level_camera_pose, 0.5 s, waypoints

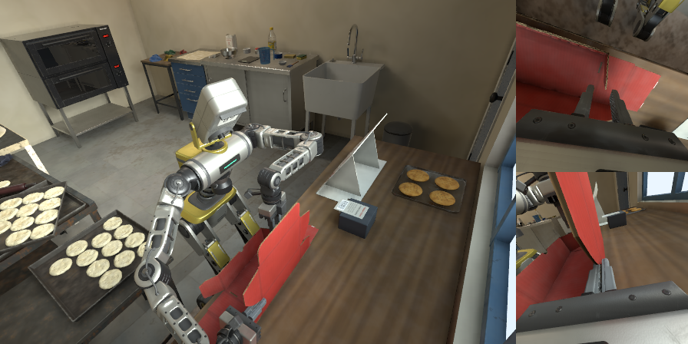R -61 795 462, 58 14 80, 81 1 -59, 3. L -2 749 724, 4 100 -3, 52 1 85, 30. Base. Camera 865, -5 57 82, 100 9 0
R485699366558514580581501441003 L499687431504600497552501585030 B500500500

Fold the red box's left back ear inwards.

R485699366559514580581500441000 L517692437495591460544538581005
